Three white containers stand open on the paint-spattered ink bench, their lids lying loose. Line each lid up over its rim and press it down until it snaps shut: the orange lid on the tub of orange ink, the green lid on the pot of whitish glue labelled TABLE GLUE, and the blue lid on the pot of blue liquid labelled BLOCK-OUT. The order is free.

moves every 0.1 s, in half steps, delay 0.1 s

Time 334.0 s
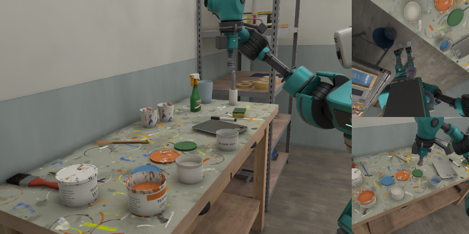C517 R541532471500600500467500595040e569519526

hold
R490512502500502500500
R475530507499508501500
R458550510499512501500
R444566511499516504500
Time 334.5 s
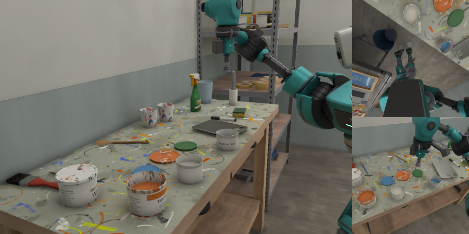C517 R537536472499600499471500596040e568521527

R437574513499518504500
R436578514499518504500
R433580514499520504500e485530505
R433580514497520503500e485528502
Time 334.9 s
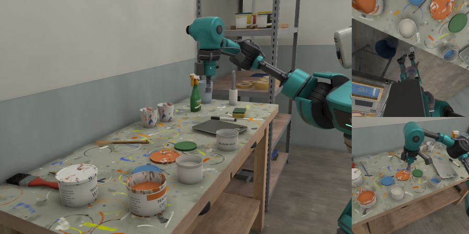C517 R523553475497600499484500599040e564528529

R436578514497518503500
R436578514499518504500
R434580513497520506500
R434580513497520506500
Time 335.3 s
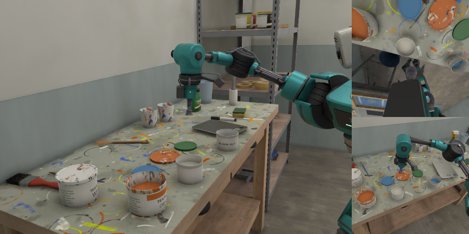C517 R508571478494600498499502600040e559535529

R434580516499518504500
R433578514499518504500
R433578514497520506500
R434578513497520506500
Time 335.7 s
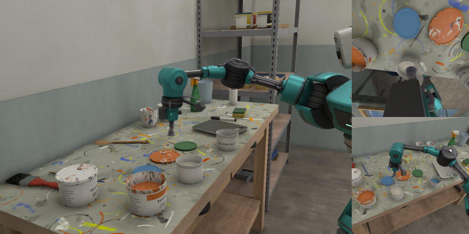C517 R494589481491600498514503599040e554544525

R436574514499518504500
R438570511499516504500
R448556509499514504500
R462540509499510504500
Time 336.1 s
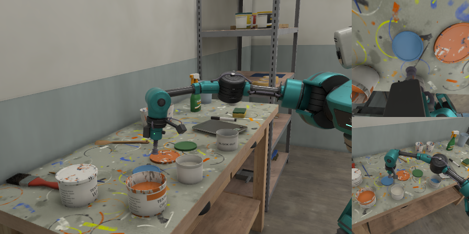C517 R480605484488599499527505596040e549555515

R478524504499506501500
R489512501
hold
R499500499
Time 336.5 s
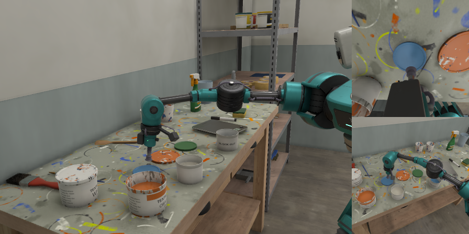C517 R475610485488599498531505595040e548561508

R499500499501502501500
hold
hold
R499504501500500500460
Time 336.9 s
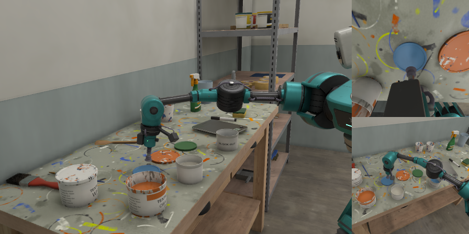C517 R475610485487599499532505595040e547561508

R497522500
R497542497497500500500
R496542499
R494532500
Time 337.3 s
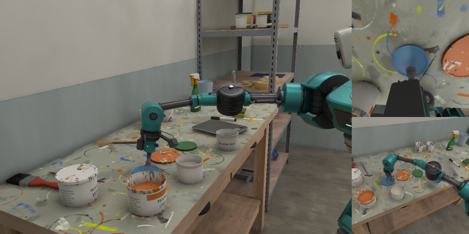C517 R475616485487599498532506595000e547564507

R496522499
R499518499
R500512500
hold
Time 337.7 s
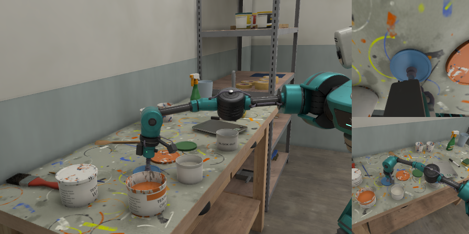C517 R474619485487599498532506595000e547568504

R500500500
R501484501
R512464511501500501500
R529452521501500501500
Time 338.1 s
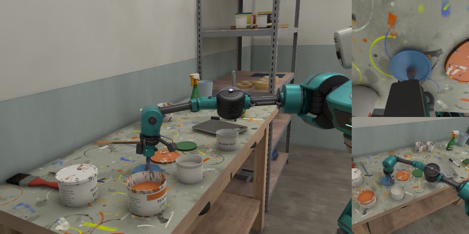C517 R474617485487599498532506595000e547567505

R551452536501500501500e527436601
R567456545501500501500
R577464549501500501500
R580468552501500501500
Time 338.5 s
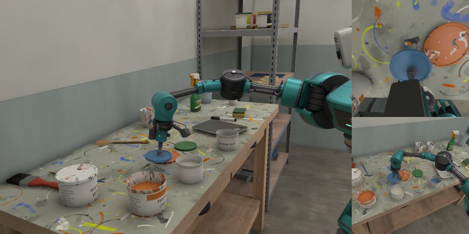C517 R486607493485599500531505595000e552554525

R582472553501500501500
R582474553501500501500
R582476553503500503500
R580478554
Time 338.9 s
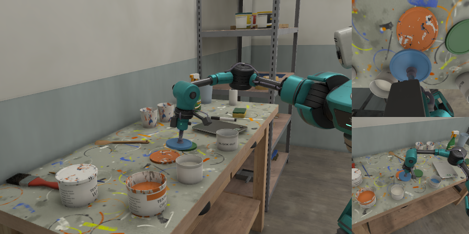C517 R504601505482598500531505595000e565550546

R580480554503500500500
R580482554503500500500
R580484554503500503500
R582486556
